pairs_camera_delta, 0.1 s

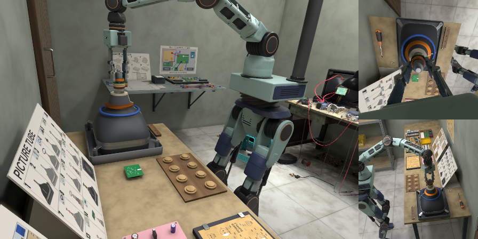R -260 -188 979, -6 94 34, 72 -19 66, 43. Base. Camera 480, 6 -94 -34

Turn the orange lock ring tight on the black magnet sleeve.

position x=-1 y=-1 z=-1 rotation rx=-1.3 ry=+25.7 rz=+9.6 grip=-1 | base forward=+0 left=+0 turn_left=+0.0
